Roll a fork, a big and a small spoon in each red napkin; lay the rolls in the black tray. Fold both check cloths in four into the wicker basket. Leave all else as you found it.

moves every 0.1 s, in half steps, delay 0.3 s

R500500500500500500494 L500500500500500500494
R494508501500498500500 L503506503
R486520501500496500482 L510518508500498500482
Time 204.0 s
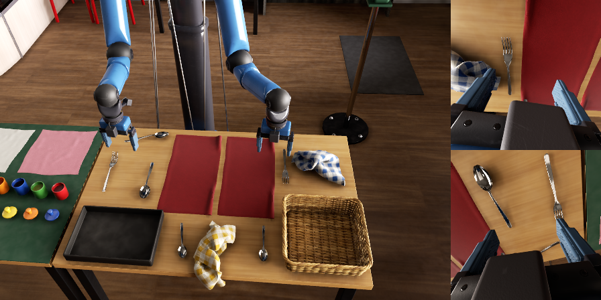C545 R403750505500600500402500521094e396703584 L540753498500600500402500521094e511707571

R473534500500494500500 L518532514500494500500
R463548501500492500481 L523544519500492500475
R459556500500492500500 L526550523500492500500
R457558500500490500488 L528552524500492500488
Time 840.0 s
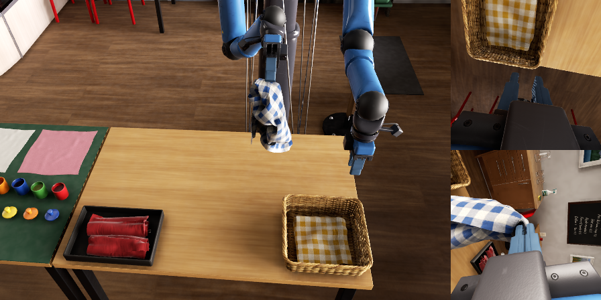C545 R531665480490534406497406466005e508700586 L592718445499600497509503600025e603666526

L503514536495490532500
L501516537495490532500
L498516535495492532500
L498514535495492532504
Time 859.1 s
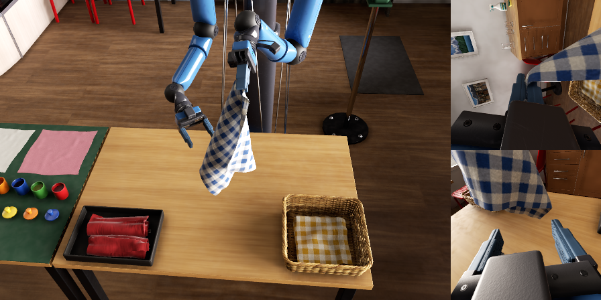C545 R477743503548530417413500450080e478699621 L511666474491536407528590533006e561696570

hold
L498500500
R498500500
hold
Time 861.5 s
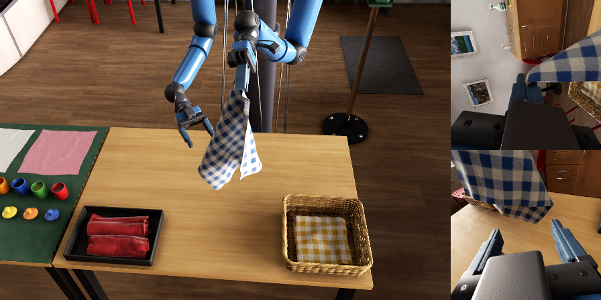C545 R477743503547530417413500450080e478699621 L511666474491537407528590533006e560696570

hold
hold
hold
hold
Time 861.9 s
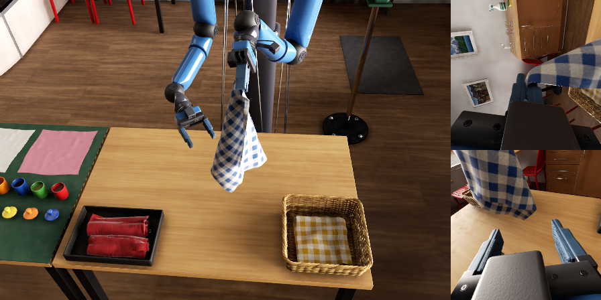C545 R477743503547530417413500450080e478699621 L511666474491537407528590533006e560696570

hold
hold
hold
hold
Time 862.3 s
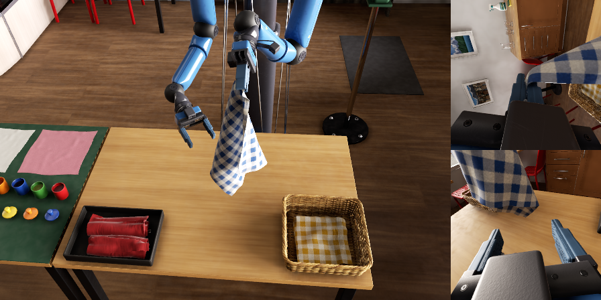C545 R477743503547530417413500450080e478699621 L511666474491537407528590533006e560696570

hold
hold
hold
hold
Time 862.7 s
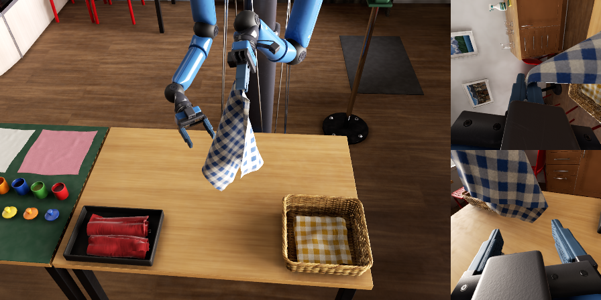C545 R477743503547530417413500450080e478699621 L511666474491537407528590533006e560696570

hold
hold
hold
hold
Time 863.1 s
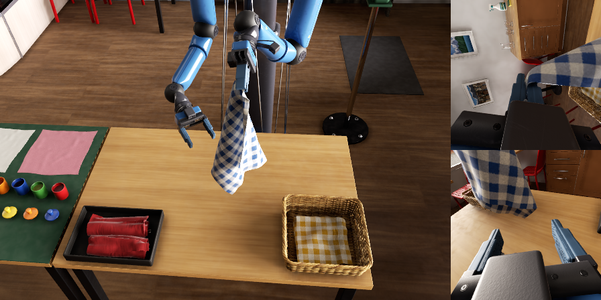C545 R477743503547530417413500450080e478699621 L511666474491537407528590533006e560696570

hold
hold
hold
hold
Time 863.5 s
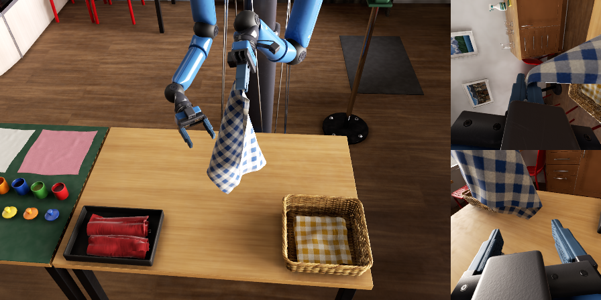C545 R477743503547530417413500450080e478699621 L511666474491537407528590533006e560696570

hold
hold
hold
hold
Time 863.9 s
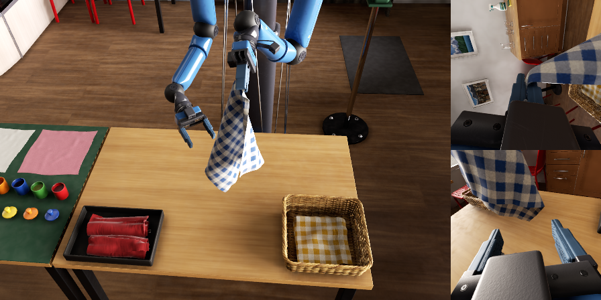C545 R477743503547530417413500450080e478699621 L511666474491537407528590533006e560696570

hold
hold
hold
hold
